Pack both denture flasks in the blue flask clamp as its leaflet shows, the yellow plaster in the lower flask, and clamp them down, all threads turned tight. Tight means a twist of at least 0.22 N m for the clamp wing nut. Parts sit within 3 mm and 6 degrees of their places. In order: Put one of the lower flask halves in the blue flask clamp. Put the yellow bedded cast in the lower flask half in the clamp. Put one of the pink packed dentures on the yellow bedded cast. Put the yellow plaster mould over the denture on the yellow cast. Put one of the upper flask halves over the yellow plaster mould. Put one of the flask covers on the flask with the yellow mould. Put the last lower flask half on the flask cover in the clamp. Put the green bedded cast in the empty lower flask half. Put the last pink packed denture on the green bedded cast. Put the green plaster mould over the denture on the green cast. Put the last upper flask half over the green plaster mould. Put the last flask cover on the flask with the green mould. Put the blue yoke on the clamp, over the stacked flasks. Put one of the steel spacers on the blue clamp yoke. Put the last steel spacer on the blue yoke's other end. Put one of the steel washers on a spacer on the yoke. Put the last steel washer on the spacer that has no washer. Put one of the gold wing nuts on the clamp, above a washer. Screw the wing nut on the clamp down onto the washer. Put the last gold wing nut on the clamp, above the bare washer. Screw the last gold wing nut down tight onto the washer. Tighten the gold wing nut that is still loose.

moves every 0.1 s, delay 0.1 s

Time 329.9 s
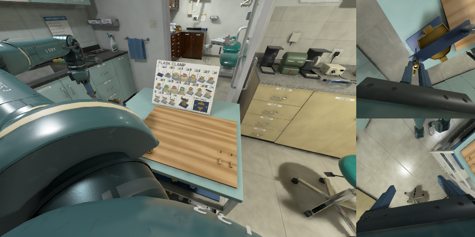C541 R607550236500600500439500579110e588486164 L396578389500600501526501404016e401523314 E550540

L500501500500556501500
L500501500499556500500e499507499
L500501500499557500500
L500501499500553500500
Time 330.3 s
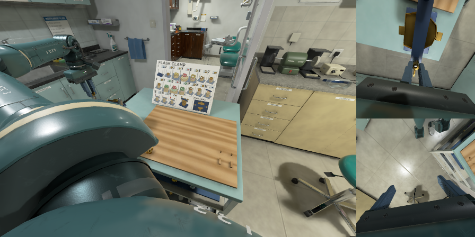C541 R607550236500600500439500579110e588486164 L396579389500600500447500415016e401526314 E550540

L500501499500534501500
hold
hold
hold
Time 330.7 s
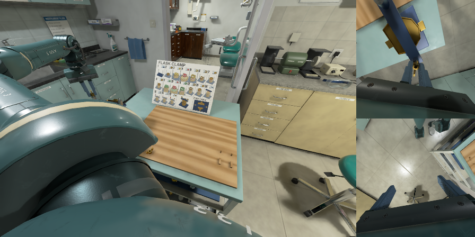C541 R607550236500600500439501579110e588486163 L396579389500600501417500444016e400526313 E550540

L500500500500500500500
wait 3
L500500500500500500532
hold
hold
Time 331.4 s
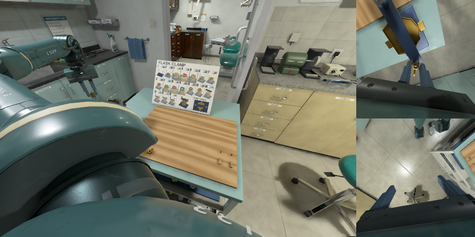C541 R607550236500600500439500579110e588486164 L396579389500600501417500444025e400526314 E550540

hold
hold
hold
L500500495
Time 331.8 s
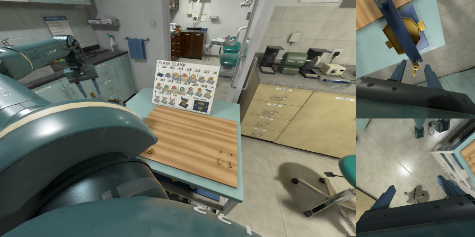C541 R607550236500600500439500579110e588486163 L396579389500600501417500444048e400526314 E550540

L500500484499499500500
L498501476
L494501476
L489500482
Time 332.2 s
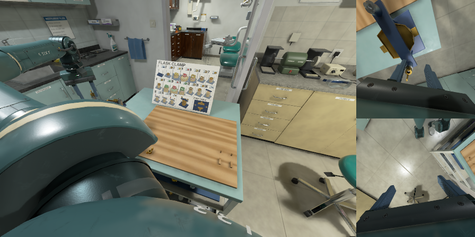C541 R607550236500600500439500579110e588486164 L395579381499600500418500443048e397524306 E550540

L484500491
L479500499
L478500508500500500500
L482500516
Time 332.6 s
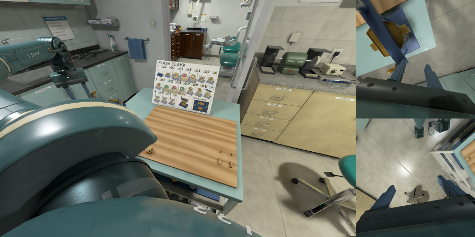C541 R607550236500600500439500579110e588486164 L388579380500600500418500443048e397524306 E550540

L489500521
L497501523
L506501520
L514501515
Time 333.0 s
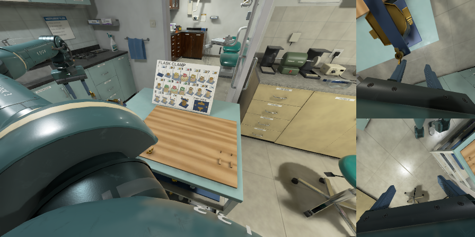C541 R607550236500600500439500579110e588486164 L386579389500600500418500443047e401526315 E550540

L519500507
L522501499
L521500489e492499484
L516500482
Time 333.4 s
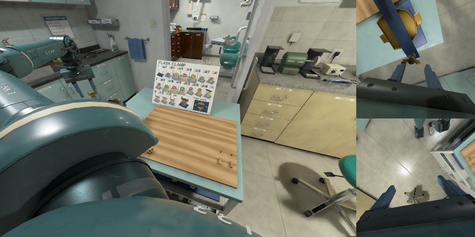C541 R607550236500600500439501579110e588486163 L393579389499600500418500443048e402525315 E550540

L509500477
L500500477
L491500481
L484500488
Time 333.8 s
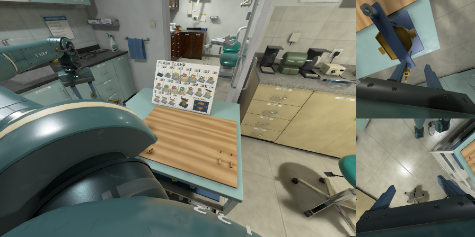C541 R607550236500600500439500579110e588486164 L395579381499600501418500443048e397524306 E550540

L479500497
L477500506
L481501515
L487501520
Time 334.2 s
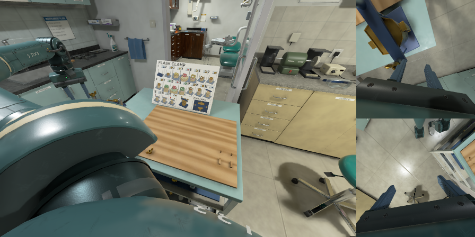C541 R607550236500600500439500579110e588486164 L387579382500600500418500443048e398525308 E550540

L494500523
L503500521
L513501516
L518501509
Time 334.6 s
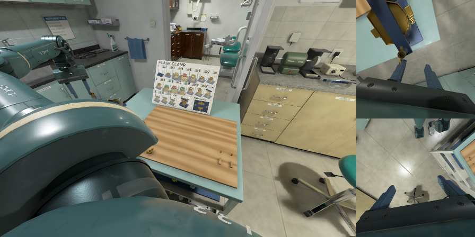C541 R607550236500600500439500579110e588486163 L386579389500600500418500443047e401526315 E550540

L522501500
L522501491
L518500483e490498480
L511500479
